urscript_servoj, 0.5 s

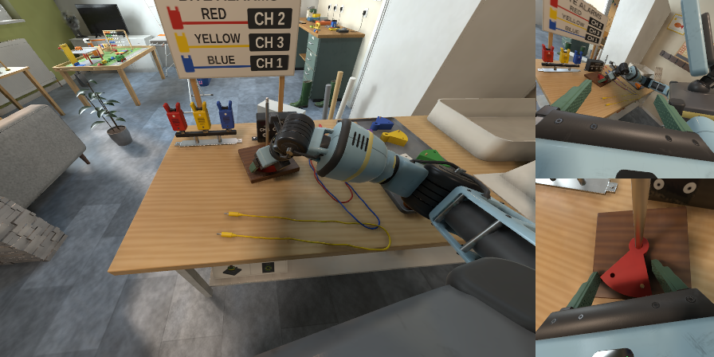R joints 98 33 -65 99 -132 76 41, 646 -130 36, 55 19 -81, 31 -95 -1, 90. L joints 30 52 59 134 -46 74 -4, 318 323 328, 46 -88 -7, -85 -46 23, 110. Torso joints 319. Base. Head -15 46. Camera 219 -21 421, 67 -18 -72, -26 -97 0
servoj([1.7182, 0.5810, -1.1333, 1.7270, -2.3002, 1.3230, 0.7171]) # right
rq_move(47) # right
servoj([0.5207, 0.9101, 1.0360, 2.3368, -0.8067, 1.2907, -0.0717]) # left
rq_move(0) # left
set_torso([0.319])
set_base([0.000, 0.000, 0.0000])
set_head([-0.2643, 0.8037])

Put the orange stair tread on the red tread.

servoj([1.7475, 0.6295, -1.1395, 1.8080, -2.2629, 1.3549, 0.7489]) # right
rq_move(44) # right
servoj([0.5228, 0.9138, 1.0379, 2.3364, -0.8047, 1.2893, -0.0691]) # left
set_torso([0.318])
set_base([0.000, 0.000, 0.0001])
set_head([-0.2669, 0.8026])
